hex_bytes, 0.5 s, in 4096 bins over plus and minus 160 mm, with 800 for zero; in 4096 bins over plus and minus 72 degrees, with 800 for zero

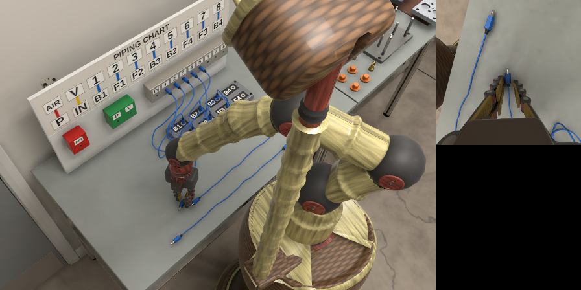R -81 1267 650, 0 100 0, -94 0 34, 22. Base. Camera 1287, 2 83 56, 100 -2 0

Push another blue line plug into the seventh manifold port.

800800800800800800FF3800800800
